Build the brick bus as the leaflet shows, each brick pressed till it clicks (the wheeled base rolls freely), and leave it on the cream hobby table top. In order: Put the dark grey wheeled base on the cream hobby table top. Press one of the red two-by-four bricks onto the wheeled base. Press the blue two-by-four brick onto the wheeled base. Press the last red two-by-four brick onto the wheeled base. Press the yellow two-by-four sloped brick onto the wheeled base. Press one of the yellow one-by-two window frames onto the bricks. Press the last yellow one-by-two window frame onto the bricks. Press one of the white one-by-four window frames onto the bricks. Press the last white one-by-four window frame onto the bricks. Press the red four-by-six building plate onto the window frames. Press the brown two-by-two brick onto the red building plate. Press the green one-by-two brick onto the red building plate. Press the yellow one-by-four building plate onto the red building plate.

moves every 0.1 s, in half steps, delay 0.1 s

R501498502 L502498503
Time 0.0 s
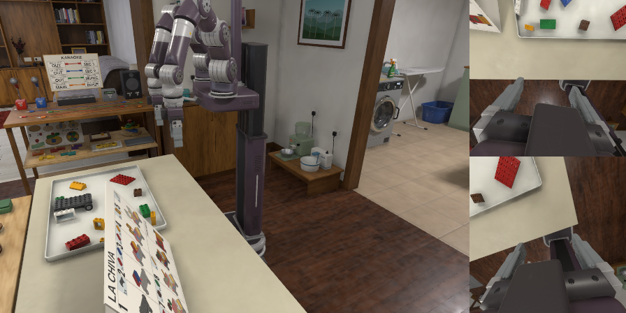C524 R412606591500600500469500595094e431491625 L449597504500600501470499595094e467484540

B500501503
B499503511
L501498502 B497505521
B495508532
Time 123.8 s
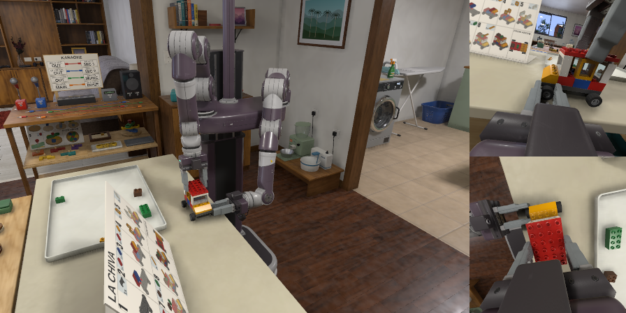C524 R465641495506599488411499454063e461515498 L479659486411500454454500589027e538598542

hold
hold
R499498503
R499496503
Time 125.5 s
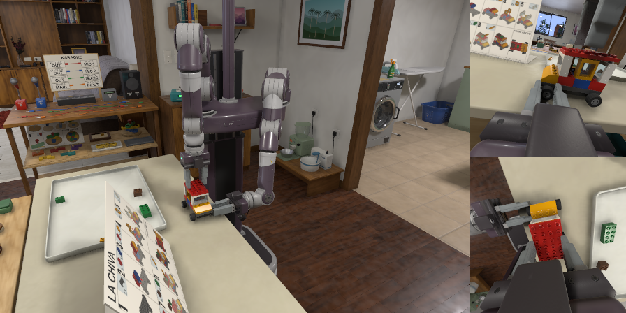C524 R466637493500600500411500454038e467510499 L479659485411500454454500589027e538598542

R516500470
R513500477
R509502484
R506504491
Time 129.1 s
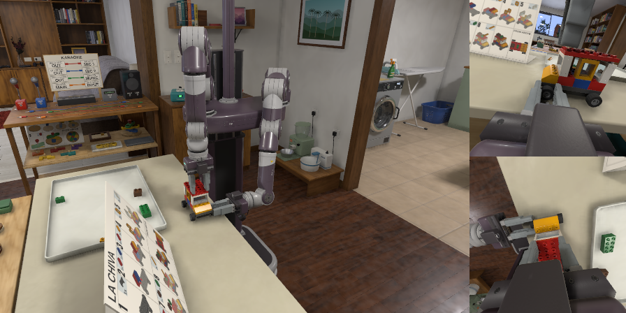C524 R469638487500600500411500455073e469511497 L479659485411500454454500589027e538598542

R486494529504500502500
R481496537507500503500
R481496537505500504500
R485498534
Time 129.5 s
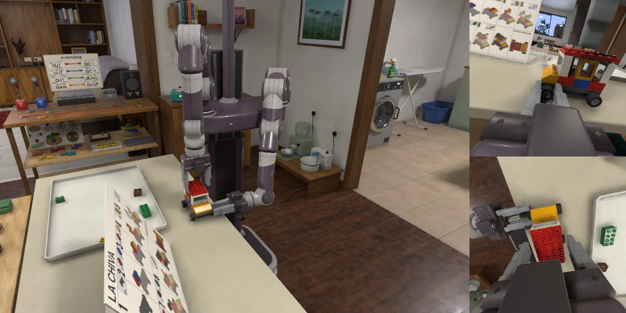C524 R466637493500600503411501454074e466510499 L479659485411500454454500589027e538598542

R491502523
R498508508
R501514502
R501518502
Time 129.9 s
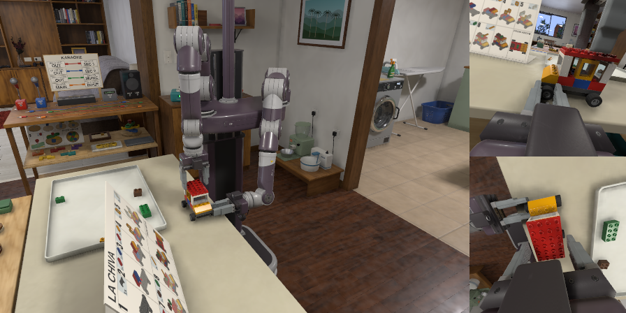C524 R465639496499600503411501455074e465513505 L479659485411500454454500589027e538598542

R501514502e498508429
R501508502
Re497498427
Re495496428
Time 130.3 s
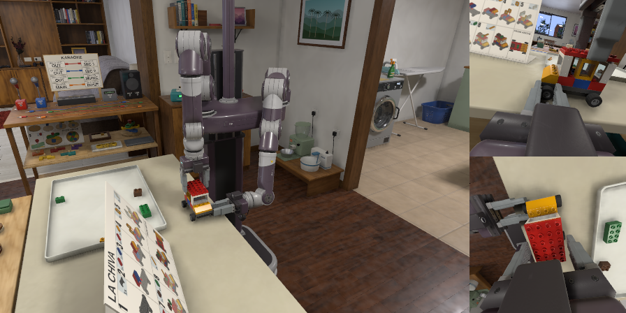C524 R465641496498600504411500454074e466515505 L479659485411500454454500589027e538598542

R501498502500500500500e495492428
R501498502500500500460e495494428
R501498502500500500460e495494428
R501498502500500500460e495494428
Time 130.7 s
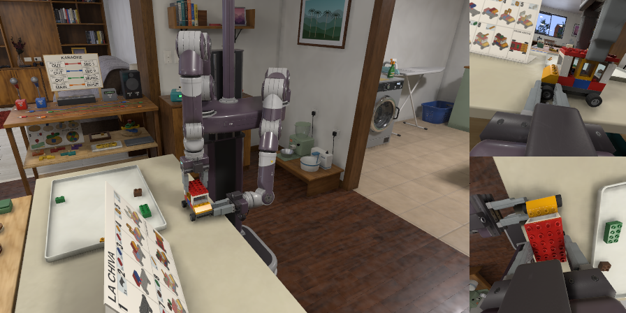C524 R465641496498600503411500454063e466515505 L479659485411500454454500589027e538598542

R501498502500500500490e495494428
R501498502500500500490e495494428
R501498502500500500490e495494428
Re495494428
Re495494428
Re495494428
Re495494428
Re495494428
Re495494428
Re495494428
Re495494428
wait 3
R501496502
R501494502
R499492503
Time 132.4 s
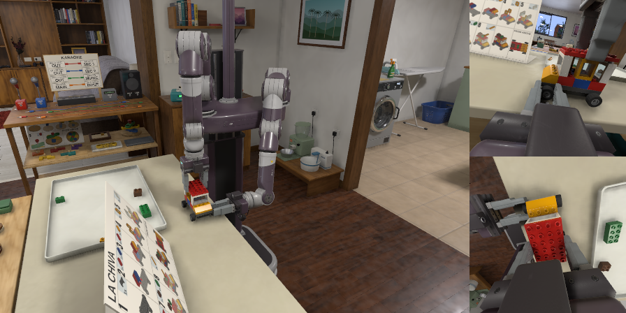C524 R465641496498600504411500454063e466515505 L479659485411500454454500589027e538598542

R499490503
R502498503500500500500 L502498503500500500500
R502500503
hold
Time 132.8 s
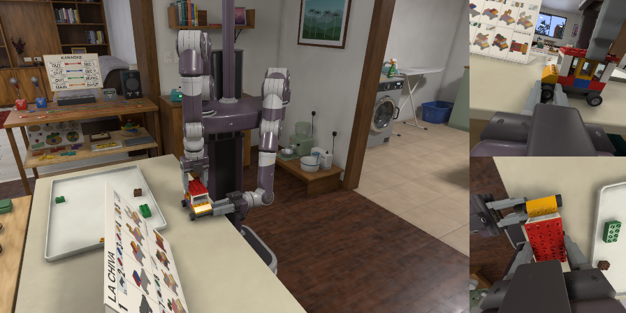C524 R465641496498600504411500454063e466515505 L479659485411499454454500589027e538598542

hold
hold
hold
R499498503
R498500504
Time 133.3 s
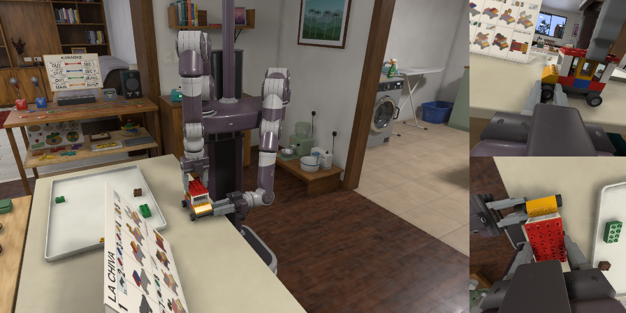C524 R465641496498600504411500454063e466515505 L479659485411500454454500589027e538598542

R499500506500500500500
R497500507
hold
R497500507
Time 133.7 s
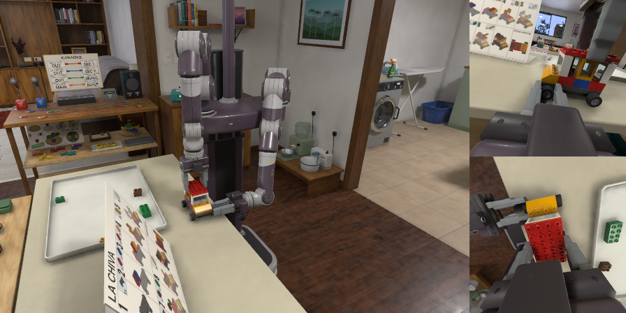C524 R464641496499600503411500455063e465515504 L479659486411500455455500589027e538598542

hold
R497502507
hold
hold
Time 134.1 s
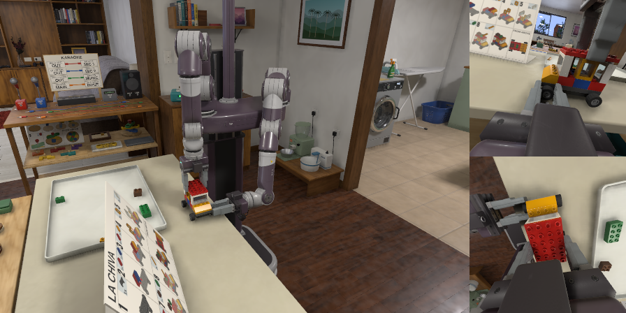C524 R464641496499600503411500455063e465515505 L479659486411500455455500589027e538598542

R499502506
hold
hold
hold
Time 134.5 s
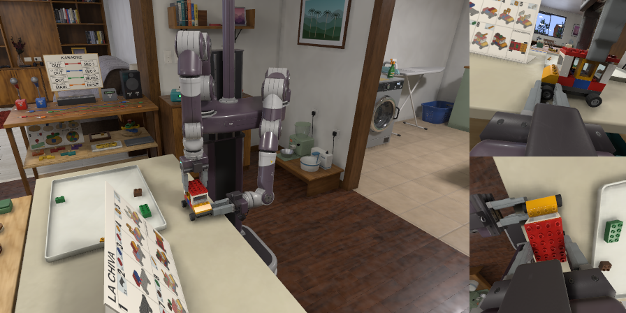C524 R464641496499600503411500455063e465515505 L479659486411500455455500589027e538598542

R499500503
R501498502
R502498499
R502496499501500502510
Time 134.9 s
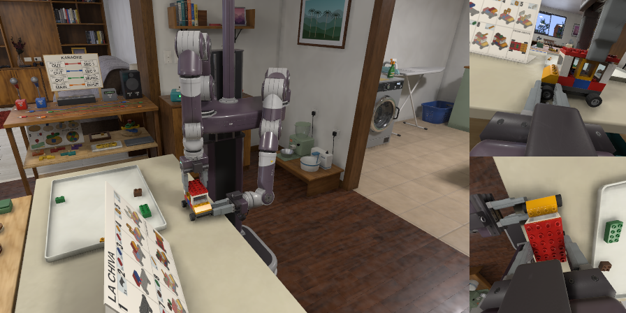C524 R464641496499600503411501454063e465515504 L479659485411500454454500589027e538598542

hold
hold
L499498503
R501496502
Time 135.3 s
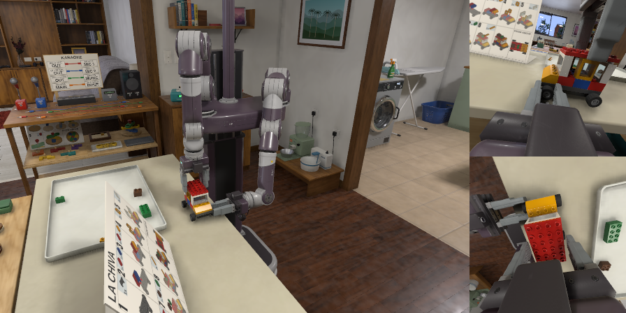C524 R464641496498600504411500455073e465515505 L479659485411500454454500589027e538598542

R501486502
R501476504
R496474512496500498500
R492478520492500496500
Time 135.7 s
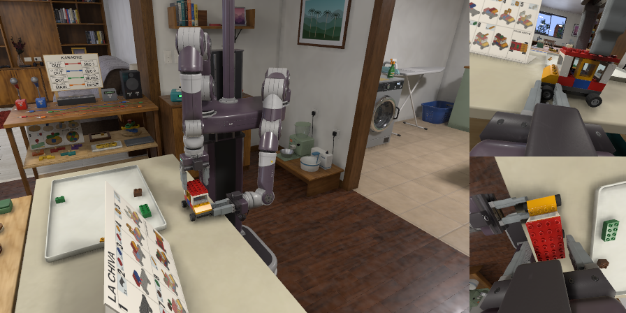C524 R464638496498600503411500455073e466513506 L479659485411500454454500589027e538598542

R488486525493500497500
R491496526
R495500518
hold
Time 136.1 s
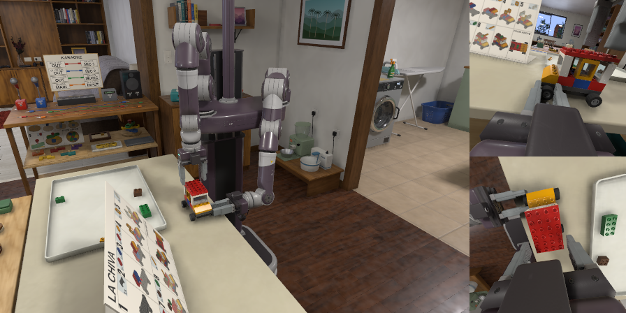C524 R462636501500600500411500455073e463509508 L479659485411500454454500589027e538598542

R499498503500500500500
R501498502500500500465
hold
hold
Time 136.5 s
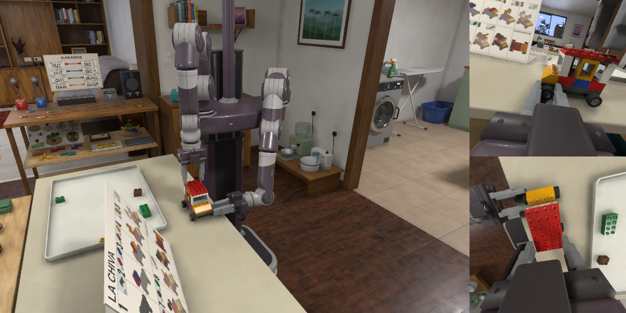C524 R462636501500600500411500455041e463509509 L479659485411500454454500589027e538598542

hold
hold
R499504503
R499510503
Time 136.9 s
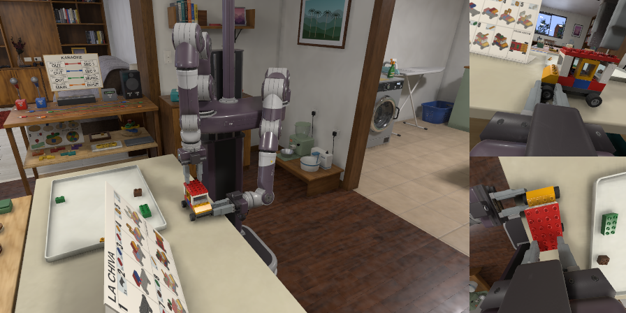C524 R462636501500600500411500455038e463510509 L479659485411500454454500589027e538598542

R499512503
R501512502
R501510502
R501514502
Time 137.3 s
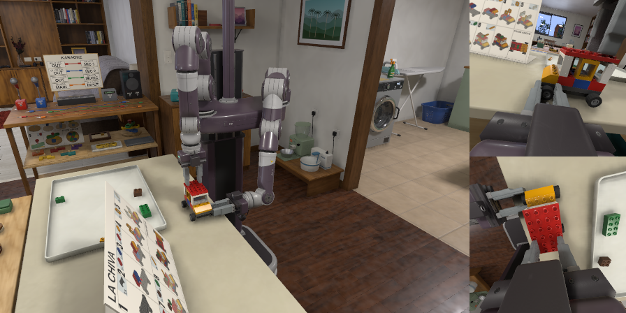C524 R462638501500600500411500455038e463512509 L479659485411500454454500589027e538598542

R501518502
R501516502
hold
R501518502
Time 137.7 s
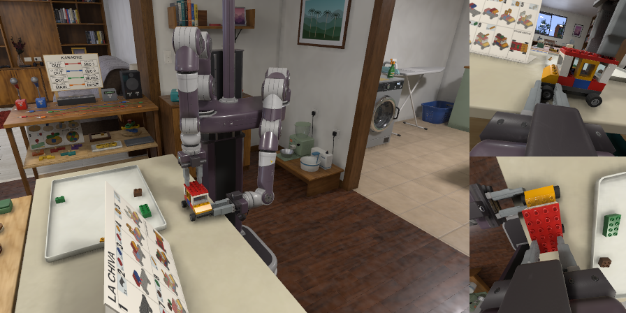C524 R462639501500600500411500454038e462512509 L479659485411500454454500589027e538598542

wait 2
R501510502
R501502502
R501494502
R503486501
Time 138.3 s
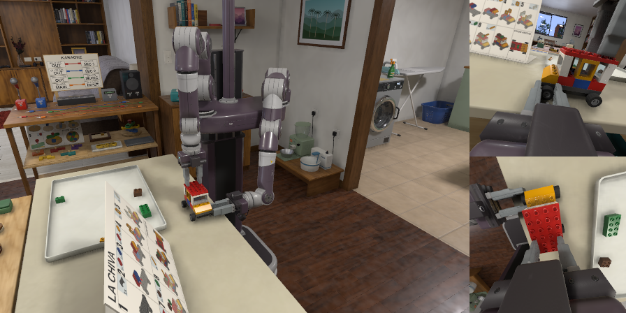C524 R462639501500600500411500455038e463512509 L479659485411500454454500589027e538598542

R508486490
R514490478
R520494465
R523498458
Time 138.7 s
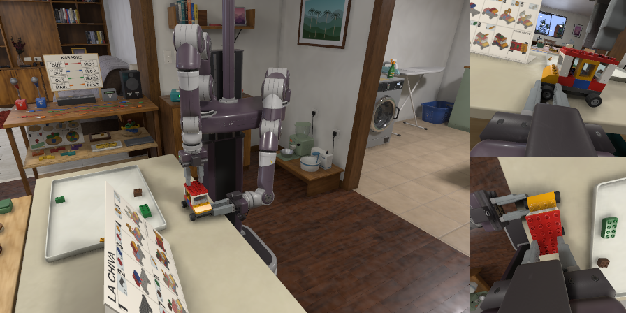C524 R464636496500600500411500455038e465510505 L479659485411500454454500589027e538598542

R520502465
R513504477
R506506491
R503510501
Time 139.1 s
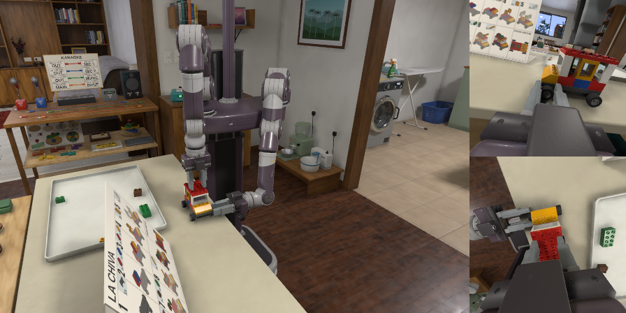C524 R467637490500600500411500455038e467511499 L479659485411500454454500589027e538598542

R501510504
R501510502
R501510502
R501514502
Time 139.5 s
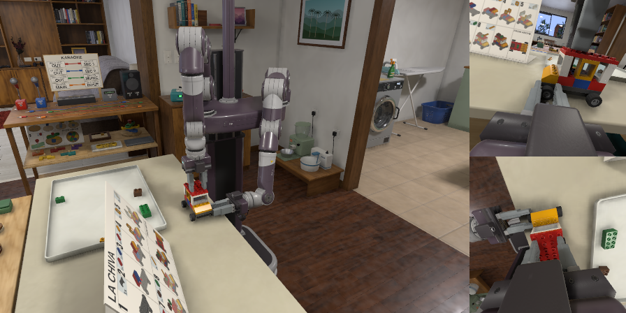C524 R467639490500600500411500455038e467512498 L479659485411500454454500589027e538598542

R499516503
R499518503
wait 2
R499510503
R499502503
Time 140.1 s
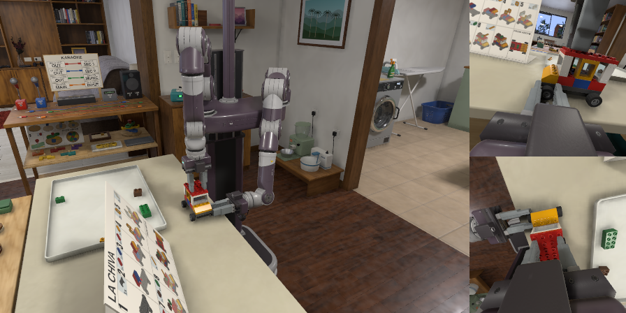C524 R467639490500600500411500455038e467512498 L479659485411500454454500589027e538598542

R501494502
R501488504
R496486512
R491492523
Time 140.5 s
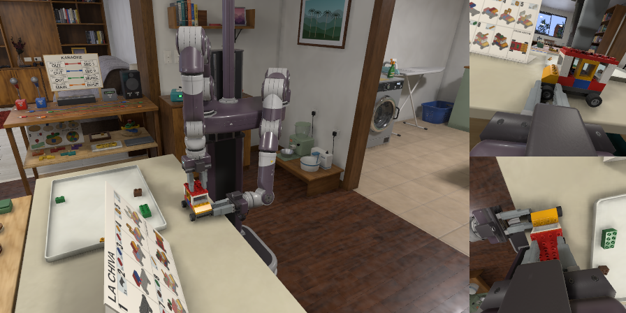C524 R467638490500600500411500455038e467511499 L479659485411500454454500589027e538598542

R489498527
R489500527
R492504517
R498508508
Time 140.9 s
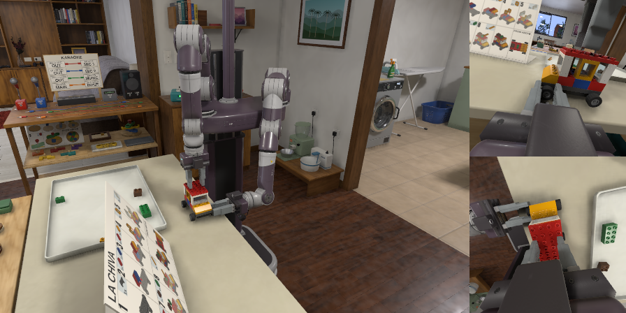C524 R465637495500600500411500455038e465511501 L479659485411500454454500589027e538598542

R501512502
R501512502
R499514503
R499518503
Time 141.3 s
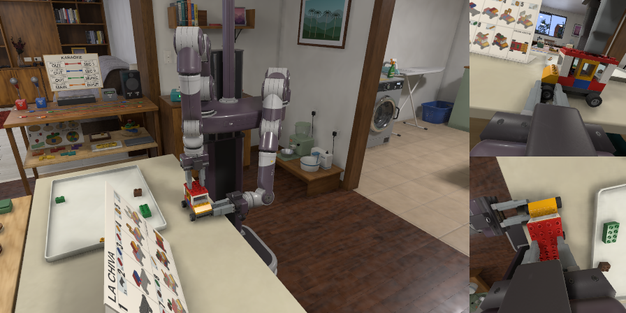C524 R465639495500600500411500455038e465512501 L479659485411500454454500589027e538598542

R501522502
R501524502
Re500526522
Re500524522
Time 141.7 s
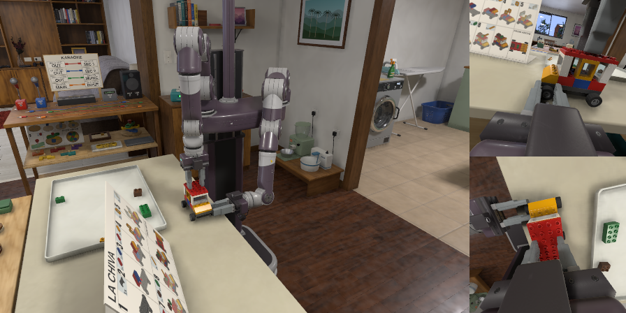C524 R465639495500600500411500455038e465512502 L479659485411500454454500589027e538598542

Re500526507
hold
hold
hold
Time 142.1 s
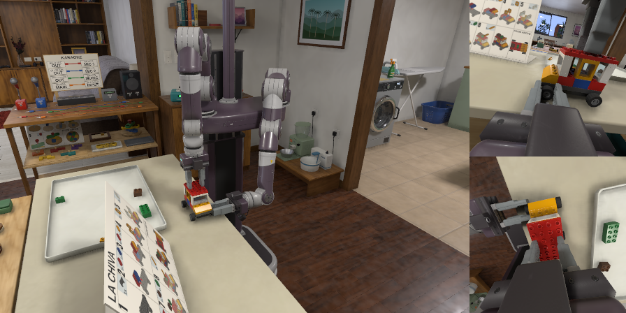C524 R465639495500600500411500454038e465513504 L479659486411500454454500589027e538598542

R501508502
R498492501
R488476501500506500500e488478501 Le499500498
R471464500499514498500
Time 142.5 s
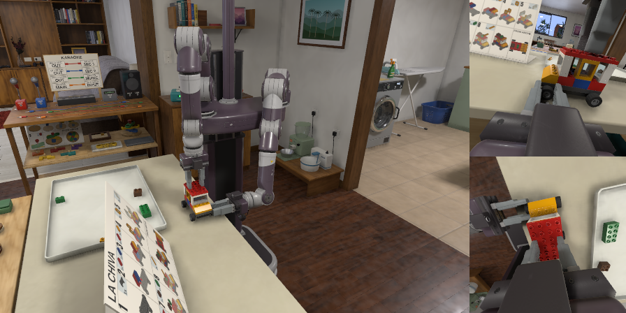C524 R464638495500600500411500455038e465512504 L479659485411500455455500589027e538598542

R438472501499536498500
R407488502500558500507
R392502512500576500500
R391512525500586500500
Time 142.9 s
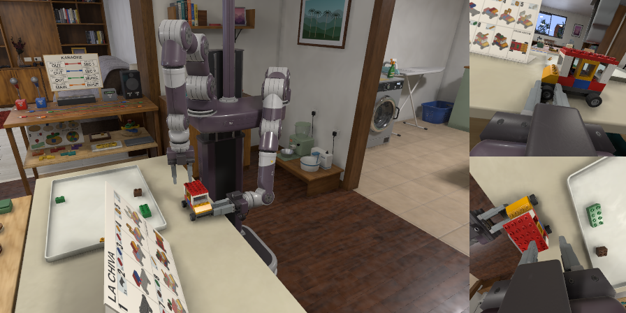C524 R447634496500600500400500491045e449508503 L479659485411500455455500589027e538598541

R398516535500592500500
R404518540500592500500
R410520546498592501500
R413524549498592501500
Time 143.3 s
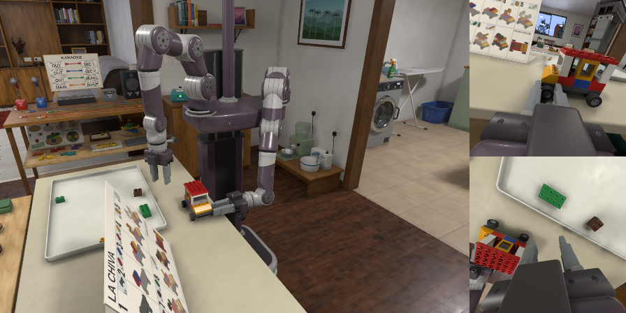C524 R429638502500600500411500546045e436511508 L479659485411500454454500589027e538597541

R407528555498592501500
R403534560498590501500
R409544559498574501500
R425552550500554500500
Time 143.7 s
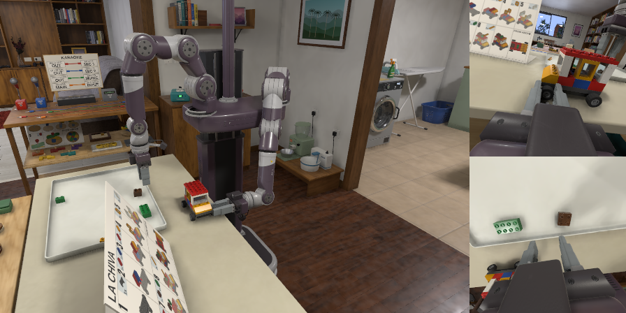C524 R407646514501600499461501592045e417520522 L479659485411500454454500589027e538598541

R455552533501528502500
R481544518
R496526505499502503500
Re462506482
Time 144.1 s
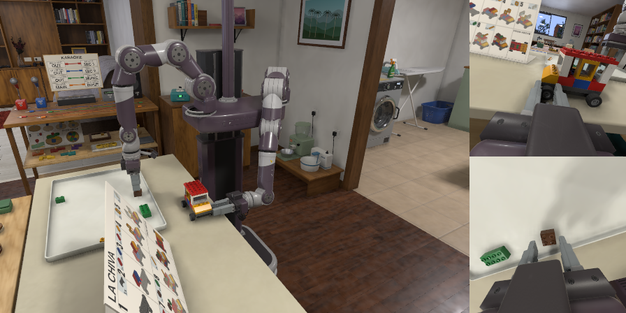C524 R400654518501600500473500596045e410528524 L479659485411500455455500589027e538598541

Re463498481
R502498503e461496481
Re461496481
Re461496481
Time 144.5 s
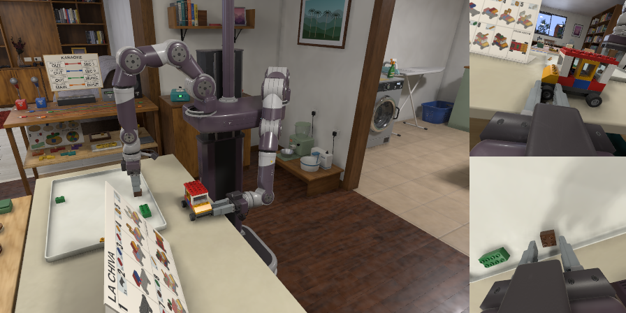C524 R401655518500600500473500596045e410528524 L479659485411500454454500589027e538598541

hold
hold
hold
hold
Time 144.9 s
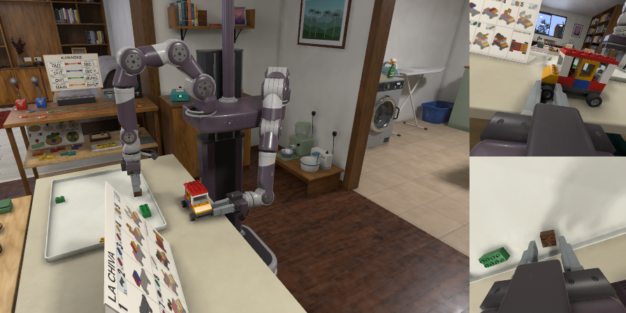C524 R401654518500600500473501596045e410528524 L479659485411500454454500589027e538598541

hold
hold
R501512502
R502524503500502500500
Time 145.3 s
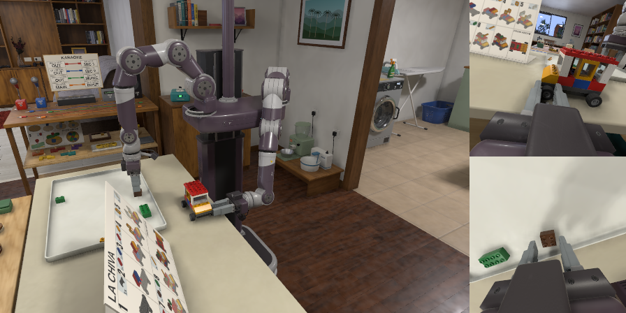C524 R401655518500600500473501596045e410529524 L479659485411500454454500589027e538598541

R502528503
R501522502
R503514501
R503506501
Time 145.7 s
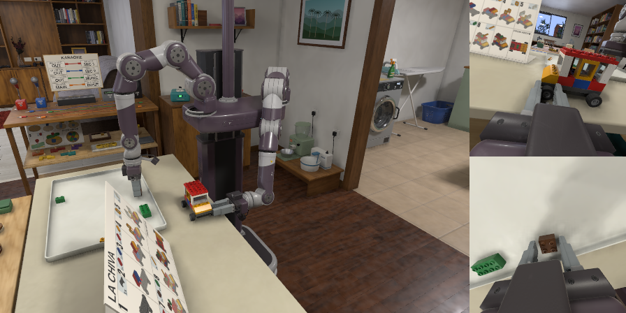C524 R401661519501600500474500597045e410534524 L479659485411500454454500589027e538598541

hold
hold
R501498502500500500460
R501498502500500500460
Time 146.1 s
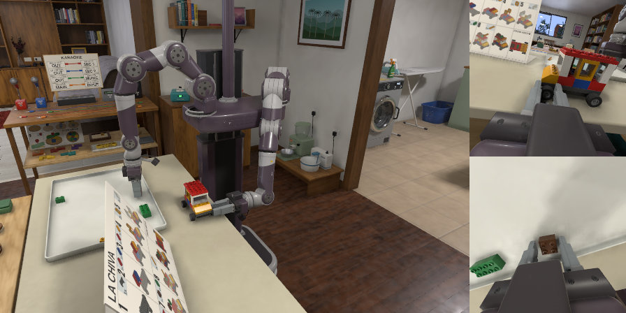C524 R401661518500600500474500597043e410535524 L479659485411500454454500589027e538598541

R501498502500500500460
R501498502498500501490
R501498502498500501490
R501498502500500500490
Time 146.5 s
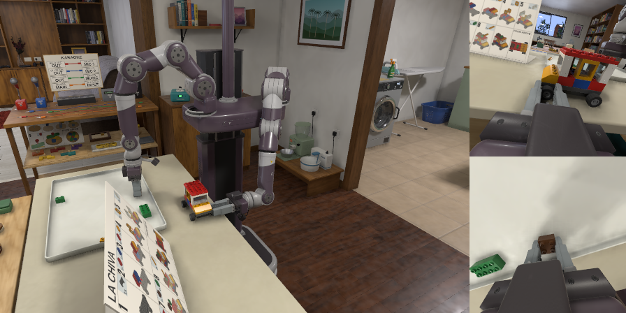C524 R401661518500600499474501596031e410535524 L479659485411500454454500589027e538598541

hold
hold
hold
hold
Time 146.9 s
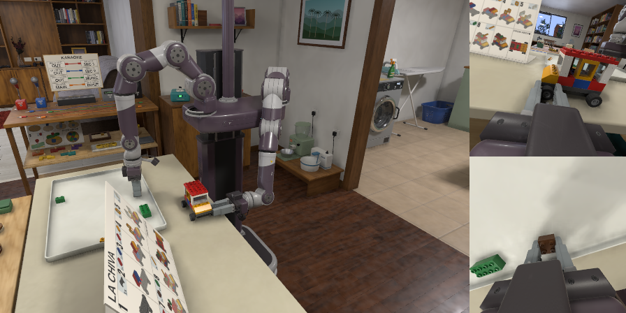C524 R401661518500600500474500597031e410535524 L479659485411500454454500589027e538598541

hold
hold
hold
hold
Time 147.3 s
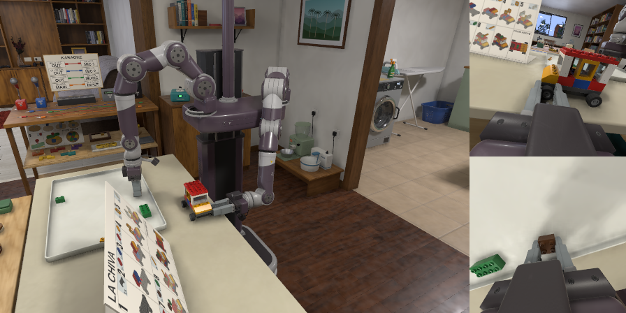C524 R401661518500600500474500597031e410535524 L479659485411500454454500589027e538598541

R501480502
R504458502
R509430499500496500500
R522414497500488500500
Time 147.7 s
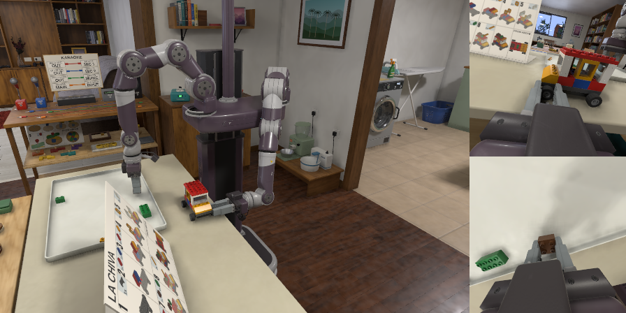C524 R401653518500600499473501596031e411527524 L479659485411500454454500589027e538598541

R554418490500462500500
R584434482500434500500
R596450479502418499500e581452484
R591458478501416497500
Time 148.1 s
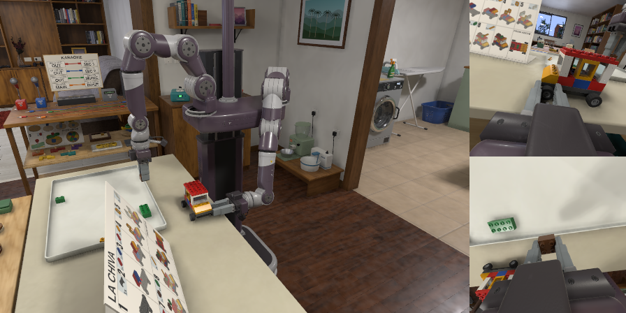C524 R416639515499600499438500578031e424513522 L479659485411500454454500589027e538598541

R586464481501414497500
R581468481500414500500
R581474481500414500500
R584478482500414500500
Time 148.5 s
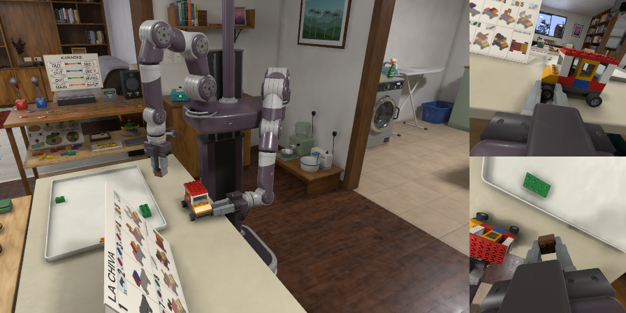C524 R432632511500600500404500529031e439506519 L479659485411500454454500589027e538598541

R591484482500414500500
R597492483499416498500
R597500483499426498500
R591510485499438498500
